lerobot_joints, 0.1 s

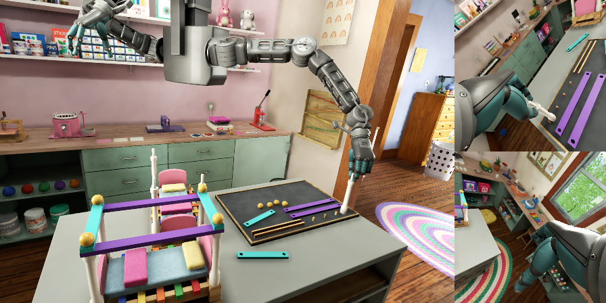R joints 112 15 -91 92 -105 86 -102, 544 49 517, 0 0 -100, 100 0 0, 96, tips 15 -12 123, 21 106 124, 4 106 125, -13 107 122. L joints 68 114 -128 63 8 30 94, 90 857 163, -1 -1 -100, -87 -49 1, 9, tips 15 -29 125, 16 -64 126, 6 -43 74, -10 -40 66. Torso joints 604. Base. Camera 1006 909 507, -79 -51 -34, -56 82 6
{"right_j1.pos": 112.1, "right_j2.pos": 15.0, "right_j3.pos": -91.0, "right_j4.pos": 92.4, "right_j5.pos": -104.6, "right_j6.pos": 85.8, "right_j7.pos": -102.0, "right_grip.pos": 100, "right_thumb_x.pos": 14.9, "right_thumb_y.pos": -12.0, "right_thumb_z.pos": 123.1, "right_index_x.pos": 21.1, "right_index_y.pos": 105.6, "right_index_z.pos": 124.2, "right_middle_x.pos": 3.9, "right_middle_y.pos": 106.3, "right_middle_z.pos": 125.3, "right_ring_x.pos": -12.6, "right_ring_y.pos": 106.7, "right_ring_z.pos": 121.6, "left_j1.pos": 68.0, "left_j2.pos": 114.2, "left_j3.pos": -127.5, "left_j4.pos": 63.3, "left_j5.pos": 7.9, "left_j6.pos": 30.5, "left_j7.pos": 93.7, "left_grip.pos": 10, "left_thumb_x.pos": 15.4, "left_thumb_y.pos": -29.3, "left_thumb_z.pos": 124.6, "left_index_x.pos": 15.7, "left_index_y.pos": -64.0, "left_index_z.pos": 125.8, "left_middle_x.pos": 5.8, "left_middle_y.pos": -43.4, "left_middle_z.pos": 73.7, "left_ring_x.pos": -9.8, "left_ring_y.pos": -40.4, "left_ring_z.pos": 65.9, "t1.pos": 603.8, "forward.pos": 0.0, "left.pos": 0.0, "turn_left.pos": 0.0}

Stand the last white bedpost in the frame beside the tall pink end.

{"right_j1.pos": 112.1, "right_j2.pos": 15.0, "right_j3.pos": -91.0, "right_j4.pos": 92.4, "right_j5.pos": -104.6, "right_j6.pos": 85.8, "right_j7.pos": -102.0, "right_grip.pos": 100, "right_thumb_x.pos": 14.9, "right_thumb_y.pos": -12.0, "right_thumb_z.pos": 123.1, "right_index_x.pos": 21.1, "right_index_y.pos": 105.6, "right_index_z.pos": 124.2, "right_middle_x.pos": 3.9, "right_middle_y.pos": 106.3, "right_middle_z.pos": 125.3, "right_ring_x.pos": -12.6, "right_ring_y.pos": 106.7, "right_ring_z.pos": 121.6, "left_j1.pos": 69.3, "left_j2.pos": 113.7, "left_j3.pos": -129.0, "left_j4.pos": 62.7, "left_j5.pos": 8.5, "left_j6.pos": 30.4, "left_j7.pos": 93.0, "left_grip.pos": 9, "left_thumb_x.pos": 15.4, "left_thumb_y.pos": -29.4, "left_thumb_z.pos": 124.6, "left_index_x.pos": 15.5, "left_index_y.pos": -63.7, "left_index_z.pos": 125.8, "left_middle_x.pos": 6.2, "left_middle_y.pos": -43.0, "left_middle_z.pos": 73.4, "left_ring_x.pos": -9.8, "left_ring_y.pos": -39.9, "left_ring_z.pos": 65.5, "t1.pos": 603.9, "forward.pos": 0.0, "left.pos": 0.0, "turn_left.pos": 0.0}
